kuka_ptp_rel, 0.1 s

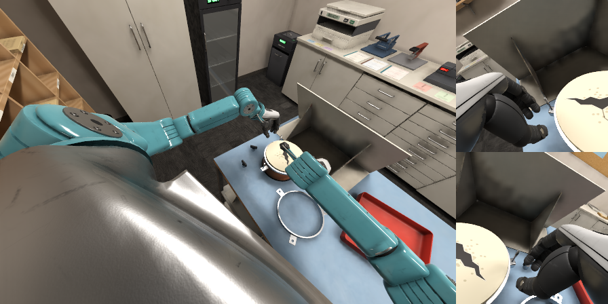R joints 52 6 -76 96 5 -103 111, 471 10 121, 19 16 -97, 82 -57 7, 22, tips 15 28 124, 21 65 125, 4 66 125. L joints 33 35 -31 96 41 -60 26, 547 207 122, 3 -25 -97, -99 14 -7, 22, tips 15 -28 124, 22 -66 125, 4 -66 125. Torso joints 389. Base. Camera 96 48 614, 42 38 -82, 67 -74 0

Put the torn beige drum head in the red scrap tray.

R: PTP_REL {A1 -0.07, A2 -0.27, A3 -1.49, A4 -1.98, A5 0.01, A6 1.85, A7 1.37}
R: GRIP(21.2)
R: SET_thumb({thumb_x 0.2, thumb_y 1.0, thumb_z 0.0})
R: SET_index({index_x 0.1, index_y -1.7, index_z 0.6})
R: SET_middle({middle_x 0.0, middle_y -0.9, middle_z 0.0})
L: PTP_REL {A1 -0.74, A2 -0.67, A3 -0.43, A4 -1.50, A5 -0.67, A6 1.79, A7 -0.58}
L: GRIP(22.6)
SET_torso({t1 -0.9})
